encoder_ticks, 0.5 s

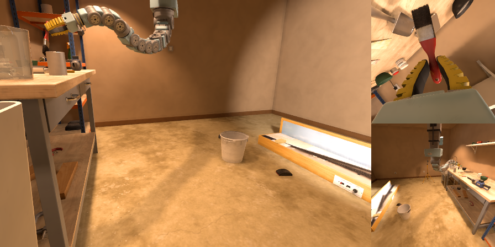R joints 7 22 12 15 -31 -24 -115, 804 -488 1087, 38 -84 -38, 88 20 43, 18. Torso joints 419. Base. Camera 1865 191 929, -96 0 -27, -1 100 2
2131,2295,2182,2214,1698,1779,737,18,419,0,0,2048

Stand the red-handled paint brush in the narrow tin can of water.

2051,2287,2187,2221,1637,1799,547,6,419,0,0,2048
